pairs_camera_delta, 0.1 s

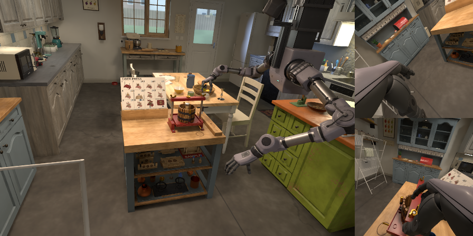R 250 -236 1844, -10 99 -3, -95 -10 -30, 39, tips 15 9 124, 24 83 126, 5 44 74, -11 40 66, -27 38 59. L 316 275 1103, -7 90 43, 99 10 -4, 96, tips 15 12 123, 26 -105 124, 5 -106 125, -16 -106 122, -40 -102 103. Base. Camera 1653, 7 -90 -43

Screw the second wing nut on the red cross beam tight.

R: position x=-2 y=+0 z=-4 rotation rx=+10.4 ry=+1.0 rz=-1.6 grip=-1 thumb thumb_x=+0 thumb_y=-1 thumb_z=+0 index index_x=+0 index_y=+0 index_z=+0 middle middle_x=+0 middle_y=+0 middle_z=+0 ring ring_x=+0 ring_y=+1 ring_z=+0 little little_x=+0 little_y=+0 little_z=+0 | L: position x=+0 y=+0 z=+0
